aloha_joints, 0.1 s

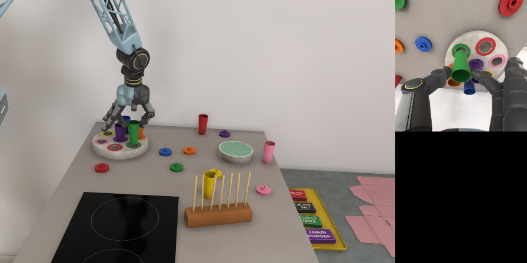R joints 14 35 36 123 -15 23 -143, 586 216 129, 3 26 -97, -99 14 1, 36, tips 0 -31 176, 30 102 174, 0 28 178, -30 102 174. Torso joints 662. Camera 452 -1009 687, 27 86 -43, 96 -27 7
[0.244, 0.608, 0.623, 2.139, -0.255, 0.398, -2.501, 0.23, 0.000, -0.031, 0.176, 0.030, 0.102, 0.174, 0.000, 0.028, 0.178, -0.030, 0.102, 0.174, 0.662]

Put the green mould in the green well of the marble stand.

[0.226, 0.620, 0.606, 2.134, -0.265, 0.396, -2.492, 0.14, 0.000, -0.023, 0.174, 0.030, 0.108, 0.170, 0.000, 0.016, 0.174, -0.030, 0.108, 0.169, 0.662]
